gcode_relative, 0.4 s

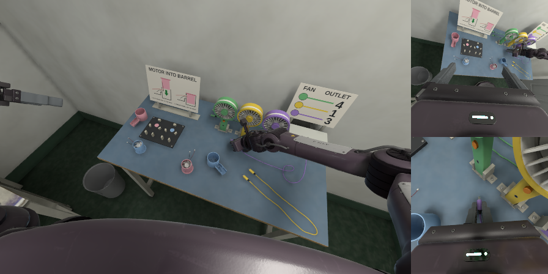R 597 -58 38, 47 37 -80, 62 -78 0, 11. L 380 470 435, 56 -39 -73, -22 -92 32, 110. Base. Camera 126 13 740, 56 9 -82, 15 -99 0

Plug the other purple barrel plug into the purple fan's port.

T1 G91 G1 X-47.7 Y-32.4 Z62.9 A-1.8 B2.6 C-16.3 S0.0
T2 G91 G1 X-0.3 Y-0.2 Z0.2
